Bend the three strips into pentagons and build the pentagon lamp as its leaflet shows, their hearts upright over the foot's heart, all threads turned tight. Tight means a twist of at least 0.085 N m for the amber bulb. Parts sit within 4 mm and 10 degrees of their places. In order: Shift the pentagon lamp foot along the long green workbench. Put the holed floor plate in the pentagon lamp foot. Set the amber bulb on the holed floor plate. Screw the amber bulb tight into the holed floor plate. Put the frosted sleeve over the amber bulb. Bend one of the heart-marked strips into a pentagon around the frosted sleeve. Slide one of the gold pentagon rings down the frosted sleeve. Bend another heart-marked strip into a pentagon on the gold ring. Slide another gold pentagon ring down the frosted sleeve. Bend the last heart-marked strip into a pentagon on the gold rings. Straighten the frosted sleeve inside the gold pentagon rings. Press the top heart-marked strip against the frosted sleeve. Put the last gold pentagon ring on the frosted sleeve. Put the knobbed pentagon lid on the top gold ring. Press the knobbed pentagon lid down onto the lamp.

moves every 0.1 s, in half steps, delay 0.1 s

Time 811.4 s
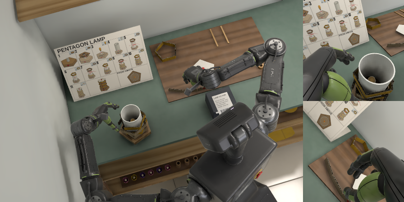C563 R518897476496600505450493586024t515528624i523566625m506567626r490540566l479539559e607849478 L432880431548587496500495400096t515510624i524397625m507397625r490459566l478460559e422854336

R560564545504526501500 L545428432495552526500
R547572537504524501500 L548442422498550527500e497462482
R535574529504522501500 L550456415501550525500e495468467
R522566517504518501500 L554468410503550526500
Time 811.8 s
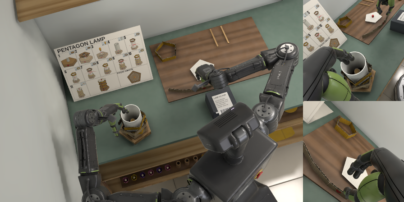C563 R530912486497600508467491594024t515528624i523566625m506567626r490540566l479539559e614853475 L440866415524595480465490407096t515510624i524397625m507397625r490460566l479461559e421846332

R511552505502514501500 L557482406503552524500
R504526499 L557500406506550523500
L554520408510550524500
L545542426511548520500
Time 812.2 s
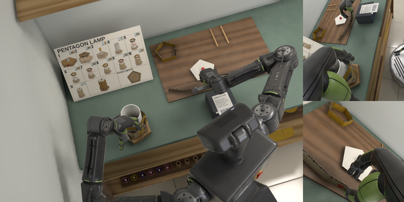C563 R532921488497599510475490596024t515528624i523566625m506567626r490540566l479539559e613856475 L451864396498598480436483425096t515510624i524397625m507397625r490460566l479461559e421846321

L532556449510540515500
L518542474505524510500
Le501502490
hold
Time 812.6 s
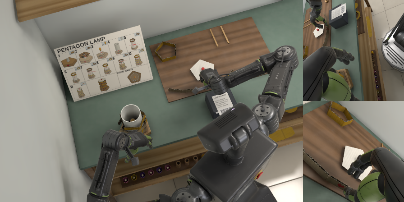C563 R532921487497599510475490596024t515528624i523566625m506567626r490540566l479539559e613856475 L456873387483598488421479442096t515510624i524397625m507397625r490460566l479461559e422849315

L501498498
hold
hold
R499496498 L501498496
